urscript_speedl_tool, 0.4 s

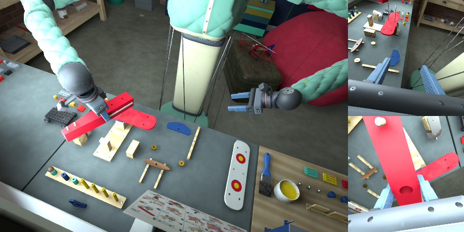R -222 600 465, 13 98 16, -74 -1 68, 50. L 307 603 568, -81 50 30, 35 0 94, 68. Base. Camera 854, 7 78 62, 100 -9 0

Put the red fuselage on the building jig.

speedl(in_tool([-0.104, 0.067, 0.044, -0.13, -0.08, -0.66]), a=5) # right
rq_move(163) # right
speedl(in_tool([0.000, 0.000, 0.000, 0.00, 0.00, 0.00]), a=5) # left
rq_move(98) # left
set_base([0.000, 0.000, 0.000])
